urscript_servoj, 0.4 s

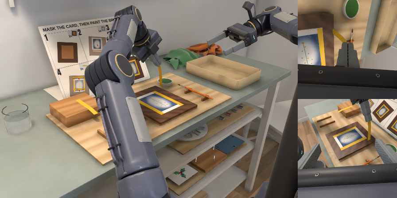R joints 16 28 -5 54 49 104 84, 529 -260 222, 11 91 -41, 99 -12 0, 110. L joints -15 55 28 36 -14 75 -134, 639 -74 147, 19 -59 -79, 25 -75 62, 0. Torso joints 344. Base. Camera -265 373 506, 81 -37 -45, -41 -91 3
servoj([0.2803, 0.4846, -0.0917, 0.9486, 0.8559, 1.8079, 1.4740]) # right
rq_move(0) # right
servoj([-0.2643, 0.9523, 0.4800, 0.6200, -0.2386, 1.3067, -2.3408]) # left
rq_move(255) # left
set_torso([0.344])
set_base([0.000, 0.000, 0.0000])

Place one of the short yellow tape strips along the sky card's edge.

servoj([-0.1640, 0.8692, 0.4946, 0.8266, -0.2188, 1.1977, -2.3646]) # left
set_base([0.000, 0.000, -0.0002])
